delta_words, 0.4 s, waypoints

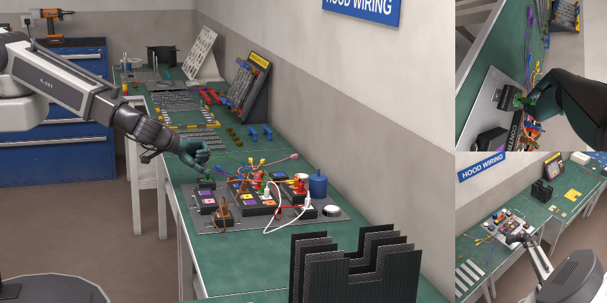R -63 619 1614, 69 69 -22, 31 -1 95, 0, tips 14 37 122, 17 60 122, 7 33 72, -8 30 66, -17 31 58. Base. Camera 678, 0 33 95, 100 0 0

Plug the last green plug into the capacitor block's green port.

R left 3 down 3 near 1t503512496i501490498m500500500r500500498l500499500 B500500500
